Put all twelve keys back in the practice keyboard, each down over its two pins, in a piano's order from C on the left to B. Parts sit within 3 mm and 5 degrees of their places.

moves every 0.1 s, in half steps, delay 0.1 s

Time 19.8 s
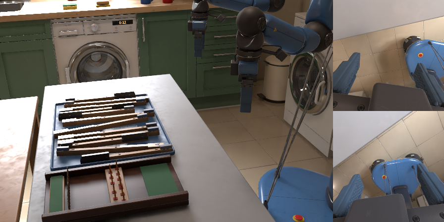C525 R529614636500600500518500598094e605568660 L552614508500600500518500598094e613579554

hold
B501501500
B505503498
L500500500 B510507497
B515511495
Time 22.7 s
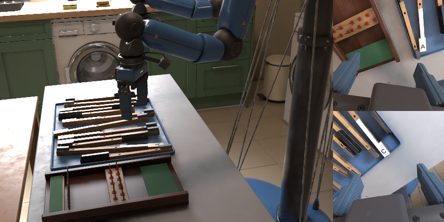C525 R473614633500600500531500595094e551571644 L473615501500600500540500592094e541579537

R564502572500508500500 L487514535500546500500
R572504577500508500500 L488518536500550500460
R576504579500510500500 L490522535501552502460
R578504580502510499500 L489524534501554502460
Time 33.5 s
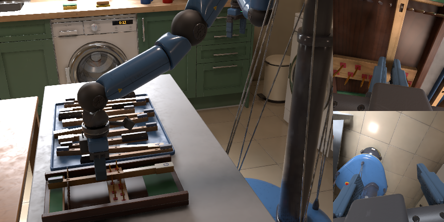C525 R582623733500600500571500570094e593582656 L451652475500600500477500597012e512561515

hold
hold
L501500502500500500510
L501500502500500500507
hold
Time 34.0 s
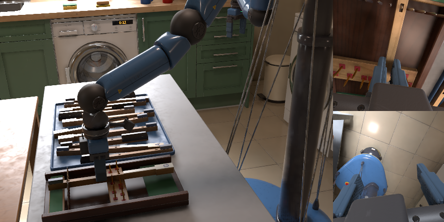C525 R582623733500600500571500570094e593582656 L451653475500600500477500597017e512560515

L500500500
L500496500
L500482500
L501468502
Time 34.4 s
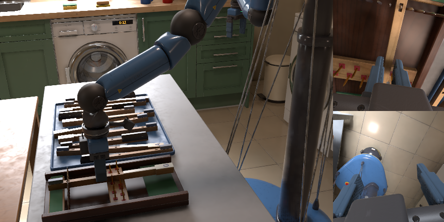C525 R582623733500600500572500570094e593582656 L451651475500600500477500597019e513561516

L501468515500506500500
L502474529500516500500
L502482540500530500500
L501488547500542500500
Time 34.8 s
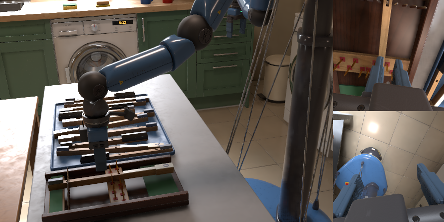C525 R582623733500600500571500570094e593582656 L451645481499600500490500599019e518567521

L502494549500548500500
L503496546500552500500
L502498545500552500500
L501498543500552500500
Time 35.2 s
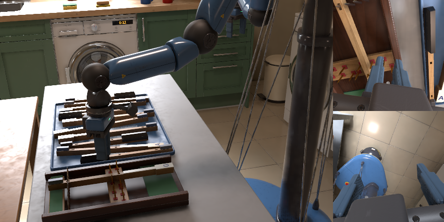C525 R582623733500600500571500570094e593582656 L451644492499600500528501596019e522571527

L502500542500552500500
L502500540500552500500
L502500540502550499500
L501500538500550500500
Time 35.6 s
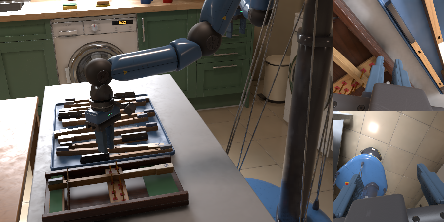C525 R582623733500600500571500570094e593582656 L452644501500600500563500577019e525573532

L501500538500552500500
L501500538500552500500
L501498538500550500500
L502500538500550500500
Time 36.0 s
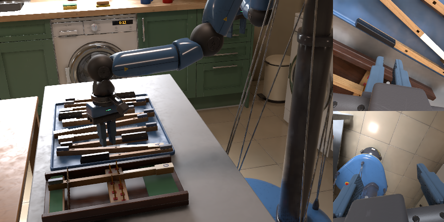C525 R582623733500600500571500570094e593582656 L452644508499600500586501551019e526574535

L502502538500552500500
L502502538500552500500
L502504538500552500500
L502506538500552500500
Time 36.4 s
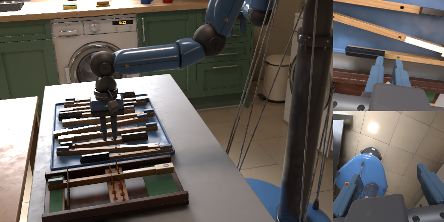C525 R582623733500600500571500570094e593582656 L452644517499600500599501513019e529576538

L501508538500552500500
L500508537500550500500
L501510538500550500500
L501510538500552500500
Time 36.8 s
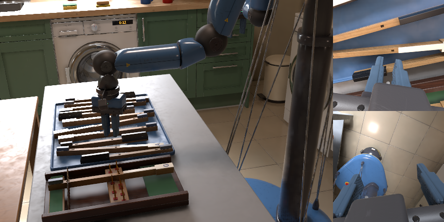C525 R582623733500600500571500570094e593582656 L452646526499600500595500469019e530577541

L503510539500552500500
L502510540500552500500
L500510541500552500500
L501508543502550499500
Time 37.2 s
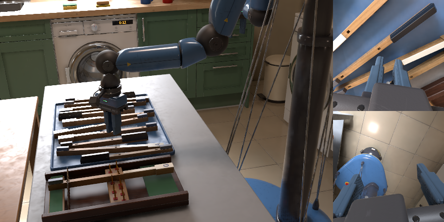C525 R582623733500600500571500570094e593582656 L453649534500600499578500437019e531577544

L502508545502550499500
L502506545500550500500
L502504545500548500500
L502504545500544500500
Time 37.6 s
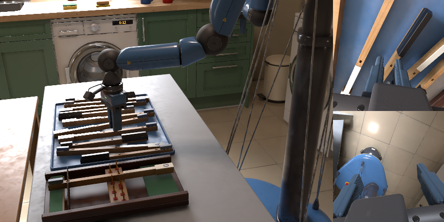C525 R582623733500600500571500570094e593582656 L453650545500600500544500410019e532577547

L502504538500536500500
L501502531500528500500
L501504527500516500500
L501506522
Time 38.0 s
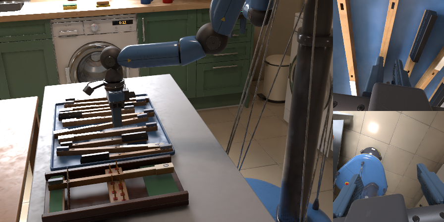C525 R582623733500600500571500570094e593582656 L453651553500600499524499403019e532577549

hold
hold
hold
hold
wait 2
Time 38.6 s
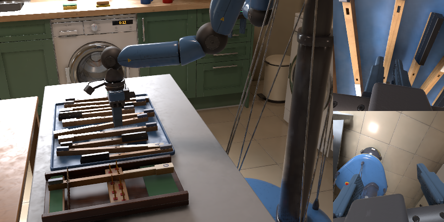C525 R582623733500600500571500570094e593582656 L453652554500600499524499403019e532577549

L500498500
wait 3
L497506499
L497512499503502501500
L497518499
L500524500500500500500
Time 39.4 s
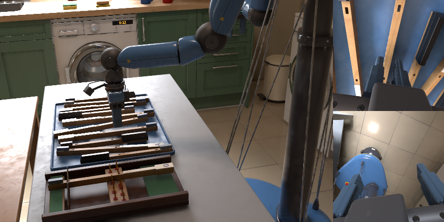C525 R582623733500600500571500570094e593582656 L453654554500600501523501403019e531577549

L500524500
L500520500
L500514500
L500508500
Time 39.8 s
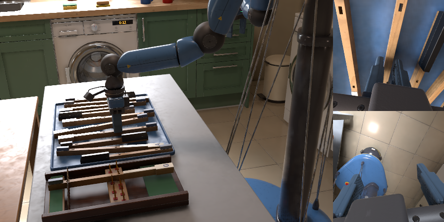C525 R582623733500600500571500570094e593582656 L453659554500600500523500403019e529576549

L500504500
hold
hold
hold
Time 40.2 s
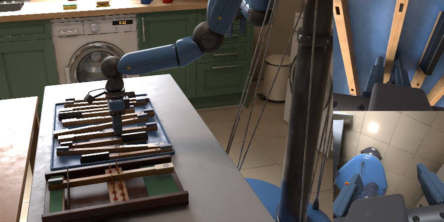C525 R582623733500600500571500570094e593582656 L453659554500600500523500403019e529576549

L500498500500500500481
hold
hold
hold
hold
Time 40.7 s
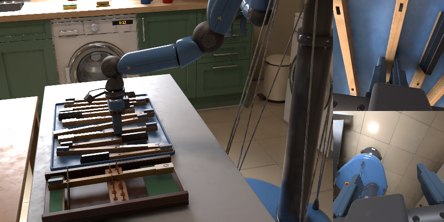C525 R582623733500600500571500570094e593582656 L453659554500600500523500403013e529576549

hold
L500492500
L500478500
L500464500
L502456499
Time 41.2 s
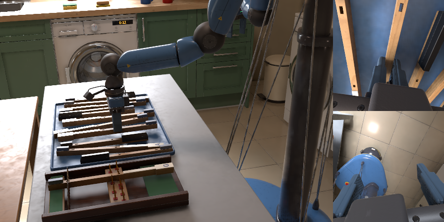C525 R582623733500600500571500570094e593582656 L453655554500600500523500403013e530577549

L502450499
L500444500
L500430500
L500412500
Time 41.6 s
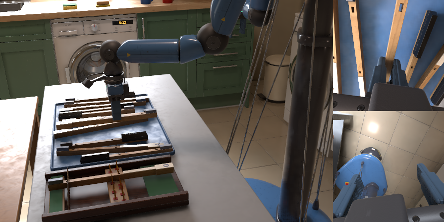C525 R582623733500600500571500570094e593582656 L453644554500600500523500403013e532577549

L500402500
L500400500
L500410500
L500426500
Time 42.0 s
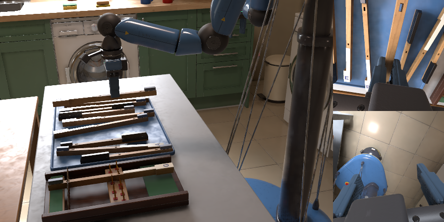C525 R582623733500600500571500570094e593582656 L453621554500600500523500403013e532577549

L500444500
L500464500
L500480500
L500492500
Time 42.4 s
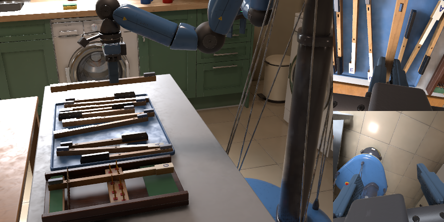C525 R582623733500600500571500570094e593582656 L453612554500600500523500403013e530577549

hold
hold
B503496500
B509486500
